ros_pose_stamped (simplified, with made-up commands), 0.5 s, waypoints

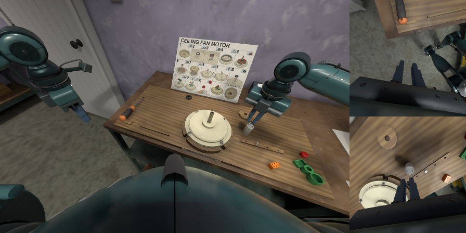R 404 -304 115, 0 0 -100, -71 -71 0, 10. L 371 303 174, 1 0 -100, -71 -71 0, 20. Base. Head 0 48. Camera 108 0 463, 67 0 -74, 0 -100 0
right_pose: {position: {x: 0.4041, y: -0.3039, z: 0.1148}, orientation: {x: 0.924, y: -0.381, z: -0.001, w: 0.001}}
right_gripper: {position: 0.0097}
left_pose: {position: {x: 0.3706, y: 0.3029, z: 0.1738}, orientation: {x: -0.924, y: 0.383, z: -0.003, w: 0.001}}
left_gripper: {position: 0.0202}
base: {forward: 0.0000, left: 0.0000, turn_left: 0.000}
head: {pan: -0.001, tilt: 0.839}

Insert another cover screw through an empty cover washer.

right_pose: {position: {x: 0.4567, y: -0.2429, z: 0.0995}, orientation: {x: 0.848, y: -0.530, z: -0.002, w: -0.003}}
right_gripper: {position: 0.0000}
left_pose: {position: {x: 0.3705, y: 0.3031, z: 0.1739}, orientation: {x: -0.924, y: 0.383, z: -0.003, w: 0.001}}
base: {forward: 0.0000, left: -0.0001, turn_left: -0.001}
head: {pan: -0.002, tilt: 0.837}
